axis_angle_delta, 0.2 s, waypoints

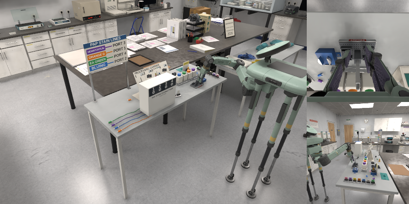R 692 128 980, 25 3 -97, -6 100 2, 36. Base. Camera -598 1728 2023, 66 -50 -55, -61 -79 -1

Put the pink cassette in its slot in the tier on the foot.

position: -2.0 -2.2 2.3; rotation: -0.09 -0.97 -0.23 2.2
